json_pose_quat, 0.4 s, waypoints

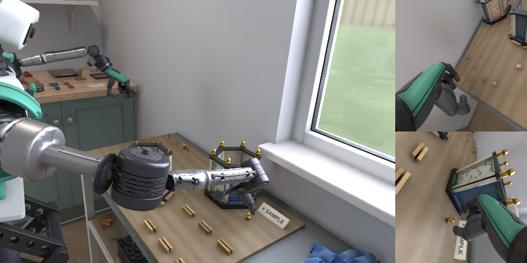R 666 -261 63, 38 -6 -92, 18 98 0, 16, tips 15 25 125, 15 69 125, 6 44 74, -10 40 66, -21 39 60. L 469 423 239, -1 1 -100, -87 49 1, 22, tips 17 -21 106, 17 -73 108, 6 -43 74, -10 -40 66, -21 -39 60. Base. Camera 119 -873 637, 46 80 -38, 87 -48 4
{"right": {"position": [0.666, -0.261, 0.063], "rotation": [0.196, 0.087, 0.977, -0.015], "gripper": 0.016, "thumb": [0.015, 0.025, 0.125], "index": [0.015, 0.069, 0.125], "middle": [0.006, 0.044, 0.074], "ring": [-0.010, 0.040, 0.066], "little": [-0.021, 0.039, 0.060]}, "left": {"position": [0.469, 0.423, 0.239], "rotation": [0.001, 0.507, -0.862, -0.006], "gripper": 0.022, "thumb": [0.017, -0.021, 0.106], "index": [0.017, -0.073, 0.108], "middle": [0.006, -0.043, 0.074], "ring": [-0.010, -0.040, 0.066], "little": [-0.021, -0.039, 0.060]}, "base": [0.000, 0.000, 0.000]}

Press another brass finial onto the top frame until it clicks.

{"right": {"position": [0.665, -0.260, 0.036], "rotation": [0.194, 0.082, 0.977, -0.020], "gripper": 0.005, "thumb": [0.015, 0.034, 0.125], "index": [0.015, 0.062, 0.125], "ring": [-0.010, 0.040, 0.065], "little": [-0.021, 0.039, 0.059]}, "left": {"position": [0.470, 0.423, 0.239], "thumb": [0.016, -0.021, 0.106], "index": [0.017, -0.072, 0.108], "ring": [-0.010, -0.040, 0.065], "little": [-0.021, -0.038, 0.060]}}
